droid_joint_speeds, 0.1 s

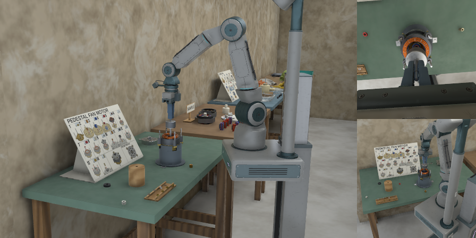R joints -26 10 -47 122 9 51 -3, 424 -114 1055, 1 -1 -100, -40 -92 0, 8. Torso joints 549. Base. Camera 417 1822 1450, -2 -98 -21, -100 1 1

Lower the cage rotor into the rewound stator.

[0.07, 0.10, 0.04, 0.06, 0.11, -0.13, -0.10, 1.00, 0.000, 0.000, 0.000, 0.00]
